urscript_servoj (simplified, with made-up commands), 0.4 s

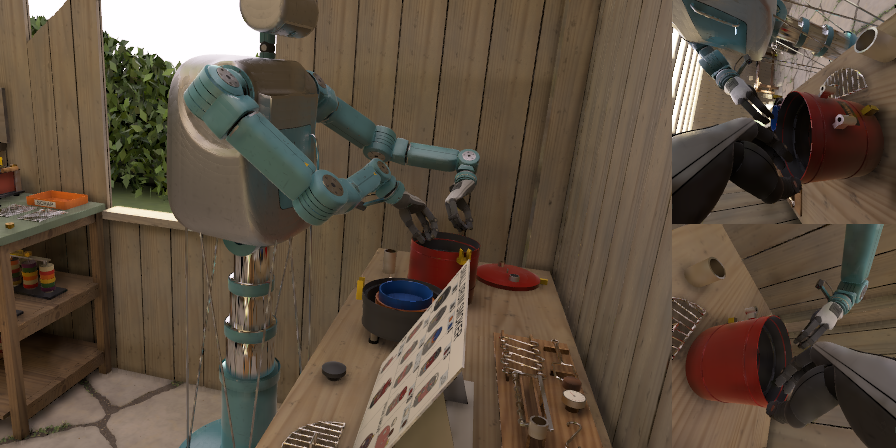R joints 50 -6 -84 86 2 -67 16, 431 164 990, 55 -17 -82, 39 92 7, 23, tips 15 28 124, 21 65 125, 4 66 125. L joints 45 44 -32 55 105 -86 -138, 515 333 990, 48 -33 -82, 48 88 -7, 23, tips 15 -28 124, 22 -66 125, 4 -66 126. Torso joints 439. Base. Camera 663 -1216 1401, -32 91 -27, 94 35 6
right: servoj([0.8793, -0.1003, -1.4599, 1.5013, 0.0347, -1.1727, 0.2857])
right: rq_move(195)
right: set_thumb([0.015, 0.028, 0.124])
right: set_index([0.021, 0.065, 0.125])
right: set_middle([0.004, 0.066, 0.125])
left: servoj([0.7865, 0.7611, -0.5651, 0.9541, 1.8337, -1.5018, -2.4107])
left: rq_move(195)
left: set_thumb([0.015, -0.028, 0.124])
left: set_index([0.022, -0.066, 0.125])
left: set_middle([0.004, -0.066, 0.126])
set_torso([0.439])
set_base([0.000, 0.000, 0.0000])

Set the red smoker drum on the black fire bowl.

right: servoj([0.9067, -0.0852, -1.5421, 1.4367, 0.0477, -1.0649, 0.3437])
right: rq_move(194)
right: set_thumb([0.015, 0.028, 0.125])
left: servoj([0.7527, 0.7386, -0.5628, 0.9041, 1.8275, -1.4566, -2.4590])
left: rq_move(196)
left: set_middle([0.004, -0.066, 0.125])
set_base([0.000, 0.000, -0.0001])
